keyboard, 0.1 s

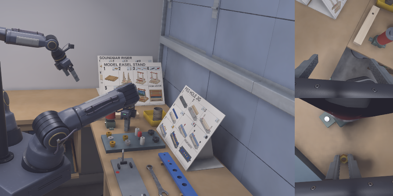R -59 733 1506, 0 100 0, 25 0 97, 16. L -385 489 1614, 39 86 32, 63 0 -77, 110. Base. Camera 747, 3 34 94, 100 -7 0

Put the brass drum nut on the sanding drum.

R> a1 r8 x16
